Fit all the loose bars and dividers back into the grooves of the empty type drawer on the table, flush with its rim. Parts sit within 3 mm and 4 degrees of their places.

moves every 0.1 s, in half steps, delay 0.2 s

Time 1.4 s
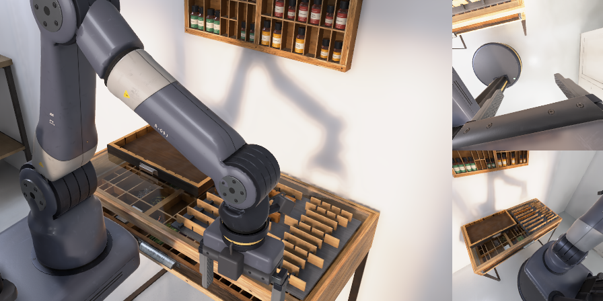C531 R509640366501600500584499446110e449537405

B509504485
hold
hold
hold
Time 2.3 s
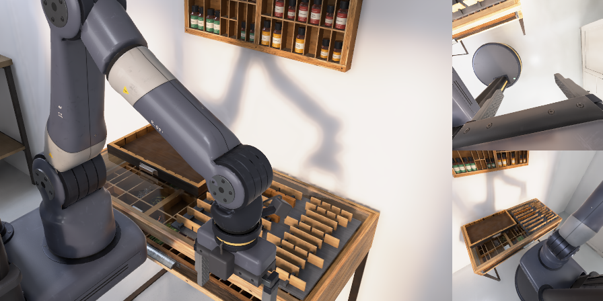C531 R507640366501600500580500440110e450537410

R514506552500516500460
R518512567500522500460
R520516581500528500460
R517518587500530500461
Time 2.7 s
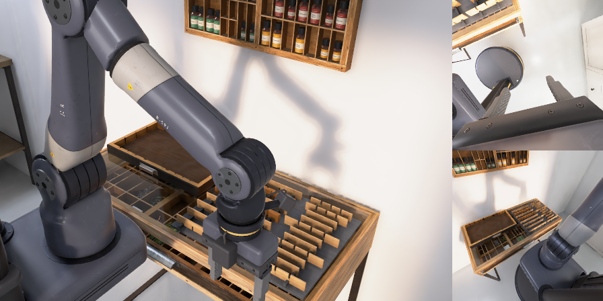C531 R509641373500600500575500434074e450537413

R516520589500532500500
R515520586500530500500
R514522583500530500500
R512524582500532500500
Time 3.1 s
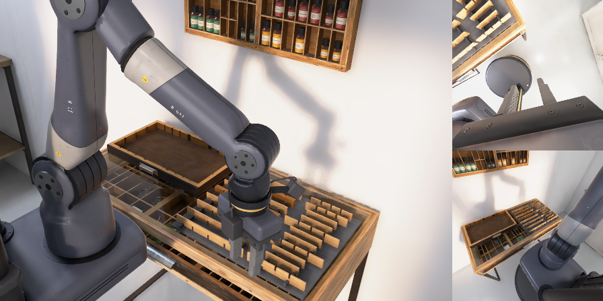C531 R513645392500600500558500419038e451536418

R512524582501532498500
R509524581501530498500
R509526581500530500500
R509526581502530501500
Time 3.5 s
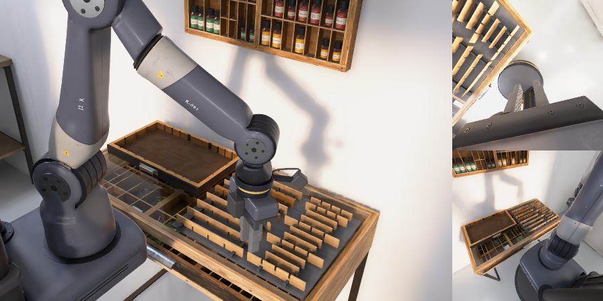C531 R516651410500600499537499407026e454537423

R506528581503532499500
R505530583501532498500
R505528583500532500500
R505528583500530500500
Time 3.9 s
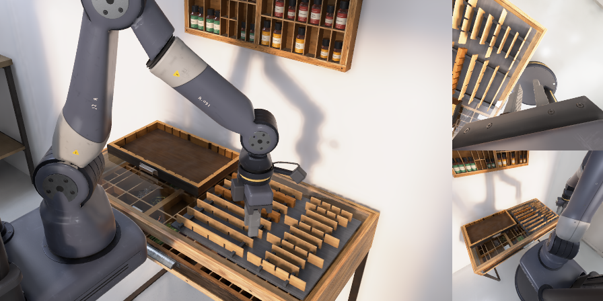C531 R518657428500600499515499401026e459538429

R504530587501530498500
R501530588503532499500
R499530587503532499500
R498532589501530498500
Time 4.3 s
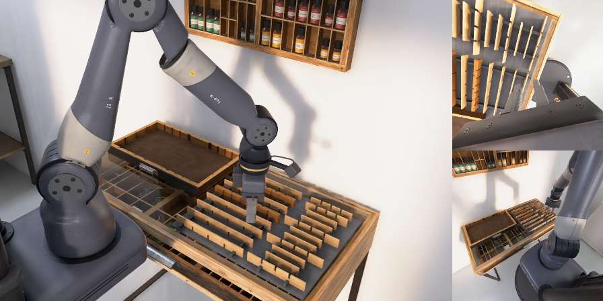C531 R519663448500600499491499400026e465541437

R495534594500530500500
R495532594502532501500
R492532597503532499500
R489530589501528498500
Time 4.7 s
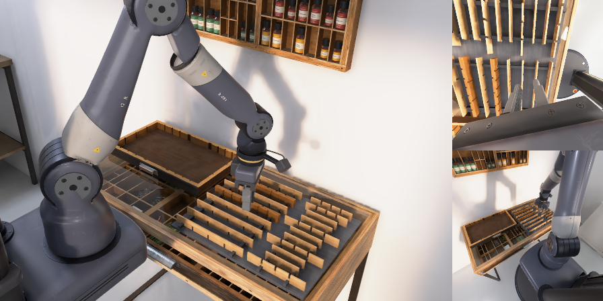C531 R519671468500600499468499405026e471546448

R487526579500524500500
R490520564502520501500
R491516549503516499500
R492510534501510498500
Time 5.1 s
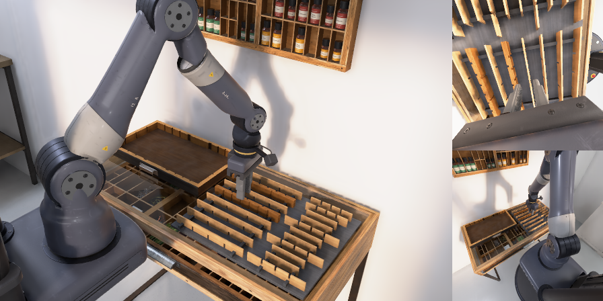C531 R517678488500600499448499415026e474552460

R496506522500506500500
R496502512
R498500504
hold
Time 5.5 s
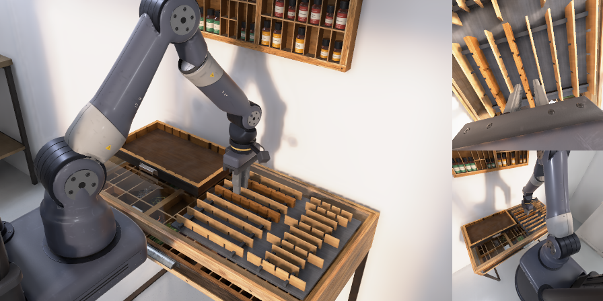C531 R515680496500600499441500420026e474555466

hold
hold
R506506496
R522524491500502500500
R531540487
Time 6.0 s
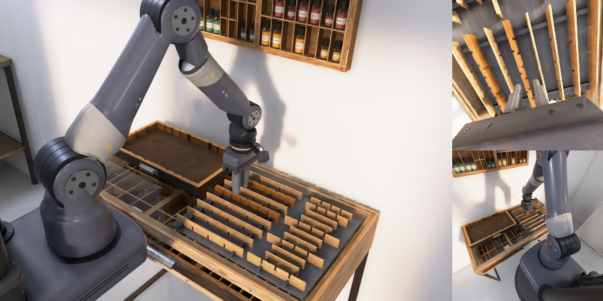C531 R515681497500600500440500420026e474555466

R521542490500502500500
R506534496
R498526499
R498518499501500498475
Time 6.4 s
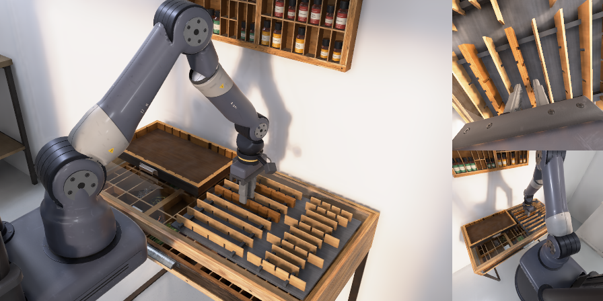C531 R520689495500600499439499421026e480561467

R498510499
hold
hold
hold
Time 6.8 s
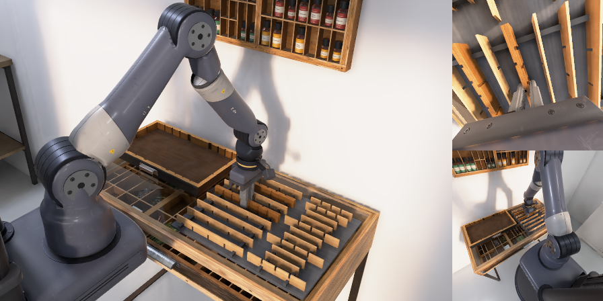C531 R520692495500600500439500421012e482563469

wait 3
R501494498
R501478498
R497460501500498500500
R492454507500496500500
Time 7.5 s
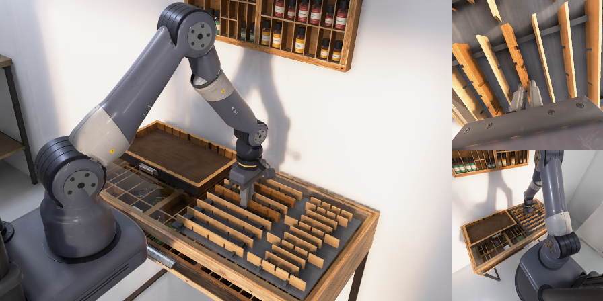C531 R520691495500600500439500421011e482563469

R486460515500490500500
R477478524500484500500
R468492538500476500500
R458498548500470500500
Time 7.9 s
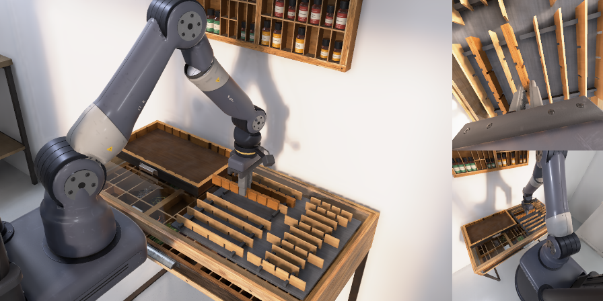C531 R518683498500600500444500417011e477558467

R453500555502466501500
R449500557502464501500
R449498557500464500500
R448498559500462500500
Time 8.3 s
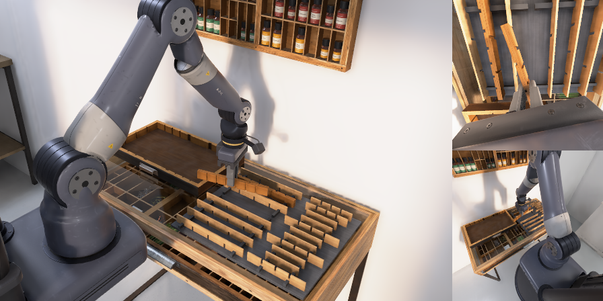C531 R509683509500600500465500406011e472557472

R451500558502464501500
R449500557502464501500
R450498555500464500500
R449498557500464500500
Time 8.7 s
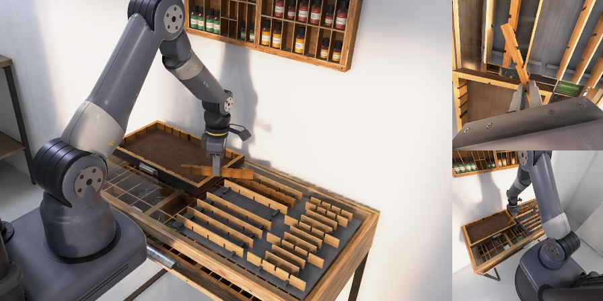C531 R497683522501600500492500400011e466558479

R451498558500464500500
R449498557502464501500
R449500557502464501500
R452500556500464500500
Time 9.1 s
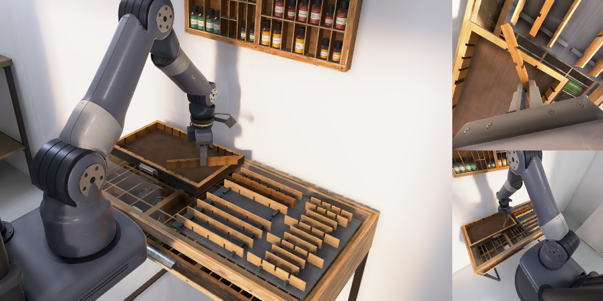C531 R486683536501600500520500402011e459560486

R452498556500464500500
R450498555502464501500
R449498557502464501500
R451498558500464500500
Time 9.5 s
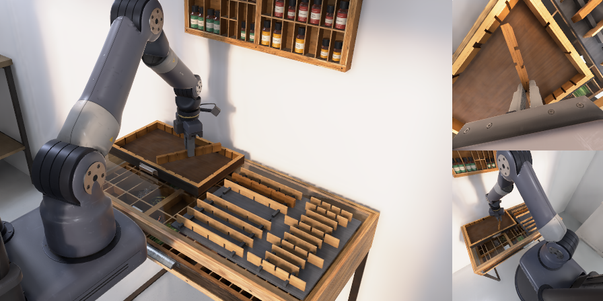C531 R475683548501600500546500411011e453564493

R453500555500466500500
R456502547502468501500
R464502540502474501500
R473502531500480500500
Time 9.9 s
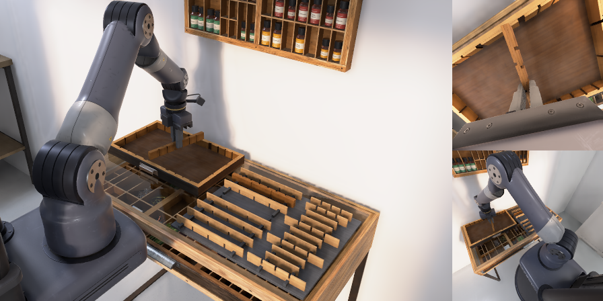C531 R464683561501600500569500427011e447569499

R480504521500486500500
R487504513502490501500
R492500507502494501500
R496498503
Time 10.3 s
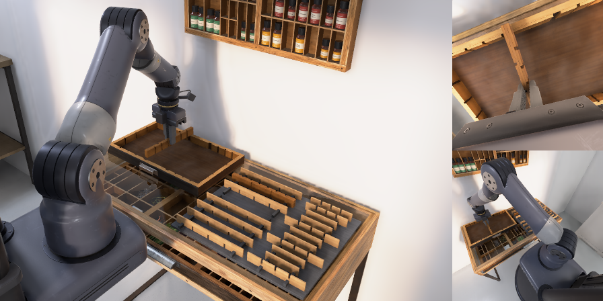C531 R458684568501600500578500438011e443573503

hold
hold
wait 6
R497502496
R494504495
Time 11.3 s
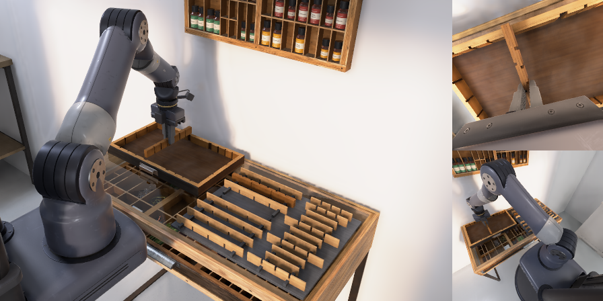C531 R457684569500600501579500439011e443574504

R496504496
hold
R500506496
R500510496
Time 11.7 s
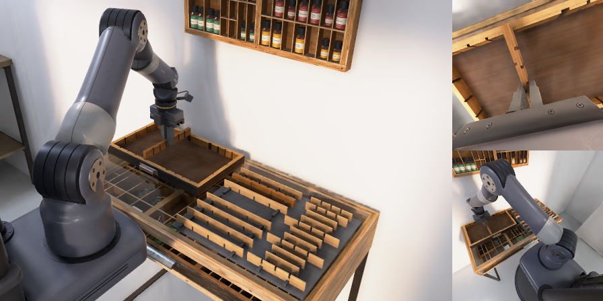C531 R457686569500600501579500439011e443574504

R501508498
hold
hold
R499504497499498502500
R498504499499496502500
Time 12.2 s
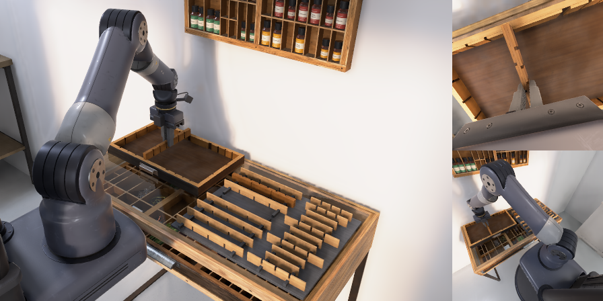C531 R457687568501600501579500439011e443574504

hold
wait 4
R497500496
R497498496
hold
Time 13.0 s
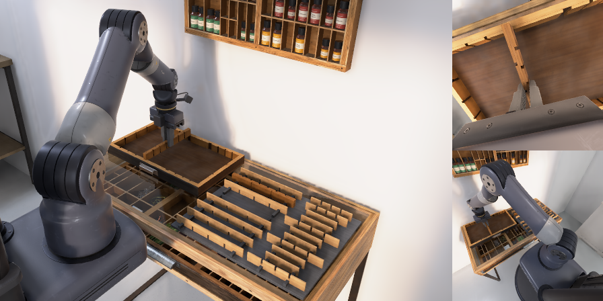C531 R457687568501600501580500440011e442574504

R497498496
R497502496498498504500
R497504496496498504500
hold
R499502497
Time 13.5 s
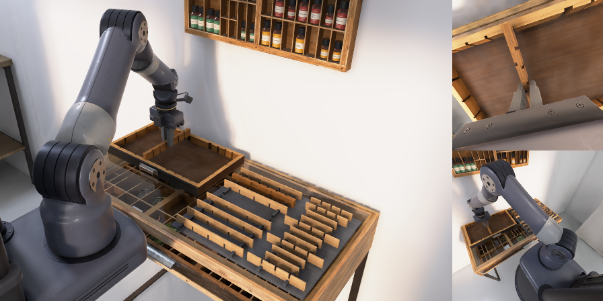C531 R456687568500600501580501440011e443574504

hold
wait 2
R499510497499500502500
R501518498
R501522498
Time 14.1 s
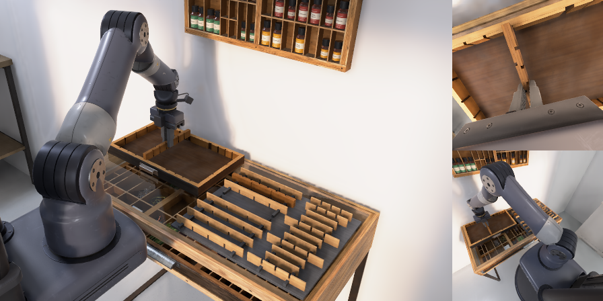C531 R456687568499600500580501440011e443575505

R501526498
R499526497
R499522497500500500500
R499514497
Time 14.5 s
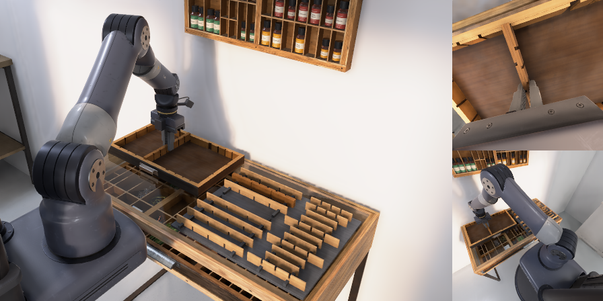C531 R456691568499600500580501440011e443578506

hold
hold
R500508496500500500514
hold
R501500498
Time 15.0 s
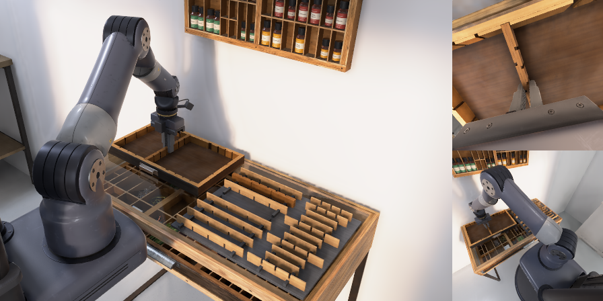C531 R456693568499600500580501440011e443579507

hold
hold
hold
R501496498
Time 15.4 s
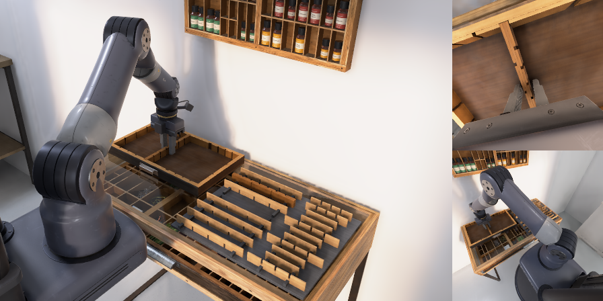C531 R456694568499600499580501440025e443579507

hold
R501484498
R501462498
R504450496500502500500
R509456491500506500500
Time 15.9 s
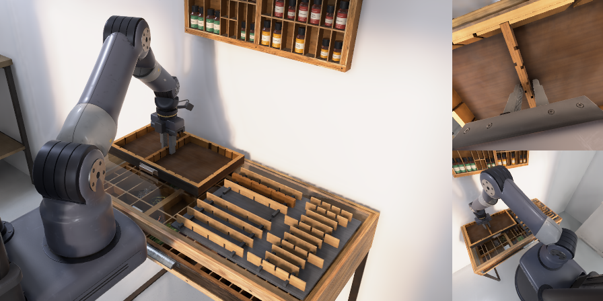C531 R457692568499600499580501440025e443578506

R520470483500512500500
R530486475500518500500
R541496467500526500500
R551498461500532500500
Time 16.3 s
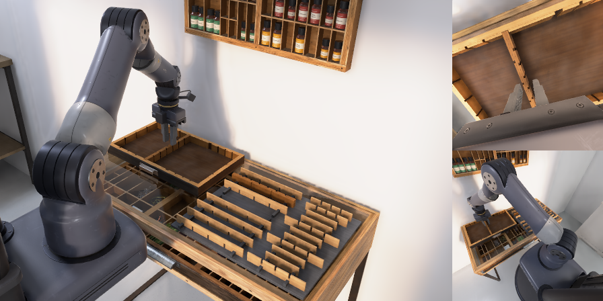C531 R459684567499600499577500436025e444573503

R558498455500536500500
R561498454500536500500
R559498454500536500500
R558498455500536500500
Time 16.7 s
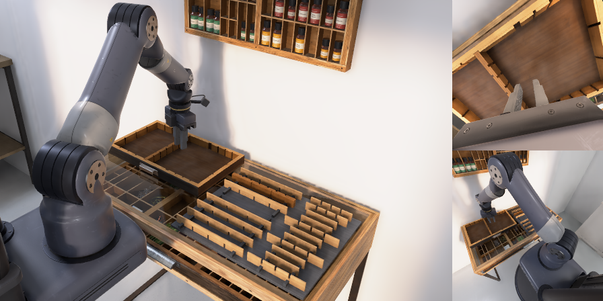C531 R469683559499600500560501420025e450569499

R561498454501538498500
R558500455501536498500
R558498455500536500500
R558498455500536500500
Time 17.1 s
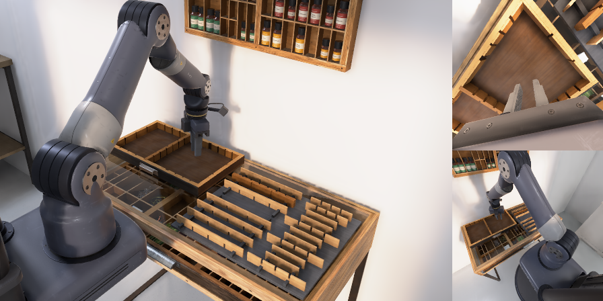C531 R483683549499600500536501407025e457567494

R558498455501536498500
R558498455501536498500
R558498455498536499500
R558498455498536499500
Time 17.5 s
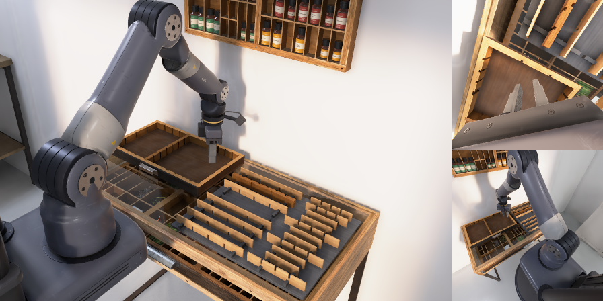C531 R496683540499600501508501400025e464565488

R558500455500536500500
R558498455500536500500
R558498455500536500500
R558498455501536498500
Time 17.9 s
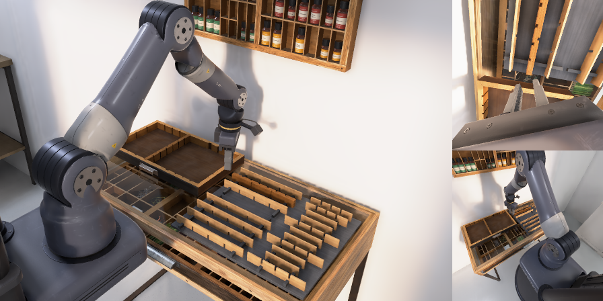C531 R509683530499600501480501402025e471565483

R553500457501534498500
R547502463498530499500
R539502471498524499500
R530504477500520500500
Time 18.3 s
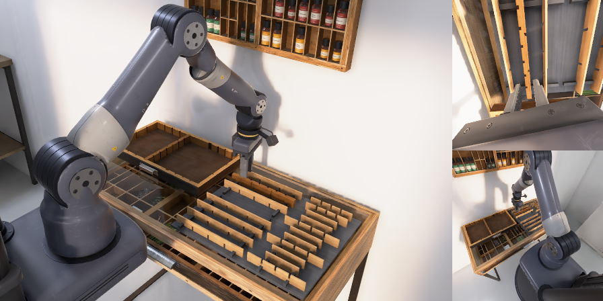C531 R522683520500600502454501411025e478566478

R520504483500514500500
R513504488501508498500
R508502493501504498500
hold
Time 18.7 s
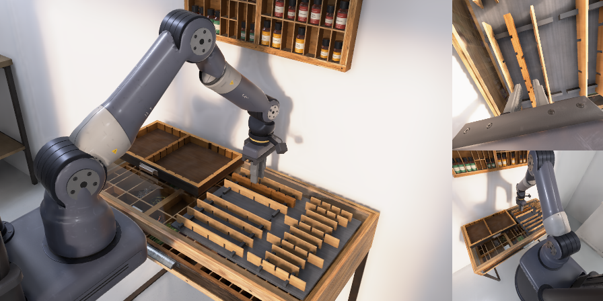C531 R529684515499600501441500419025e482568475

hold
hold
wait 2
R504508493
R513526487
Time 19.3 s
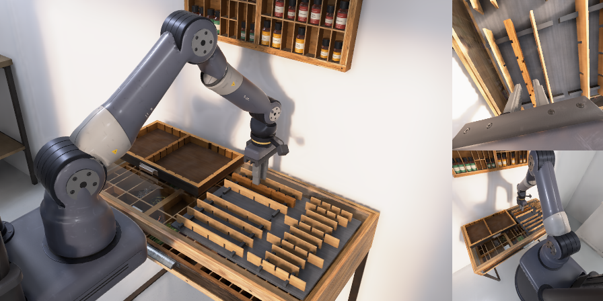C531 R530685515500600501440501420025e483568475

R516534486
R507530490
R499516497500500500475
R498508499
